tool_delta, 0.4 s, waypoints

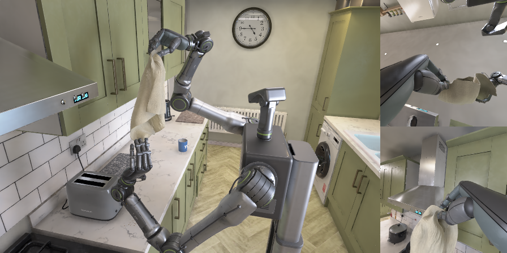R -132 71 934, -51 57 -65, -75 -66 1, 0, tips 18 45 149, 25 65 150, 2 61 151, -14 57 145, -33 60 129. L -176 396 825, 3 -95 33, -70 21 68, 0, tips 19 -54 148, 26 -63 151, 2 -58 148, -15 -57 145, -33 -60 130. Camera 1828, 1 37 93, 100 -2 0

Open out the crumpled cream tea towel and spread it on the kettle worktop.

R383469468485510525499t506550471i498471485m504483490r501494497l500500500 L503497523461493460500t506453471i496532484m504512494r500500500l500500500
